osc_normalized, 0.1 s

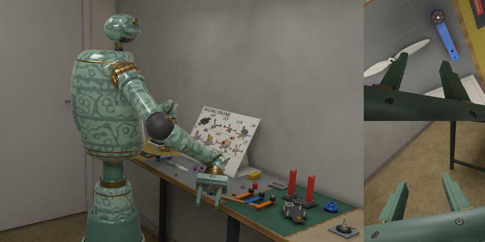R 251 -620 966, -44 -79 -43, -88 48 1, 52. L 325 201 948, 0 0 -100, 38 92 0, 50. Base. Camera -174 -1728 1483, 28 94 -20, 96 -28 3

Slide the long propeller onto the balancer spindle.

[0.000, 0.000, 0.000, 0.000, 0.000, 0.000, 0.05, 0.028, -0.070, -0.031, 0.001, 0.005, -0.183, 0.09, 0.000, 0.000, 0.000]
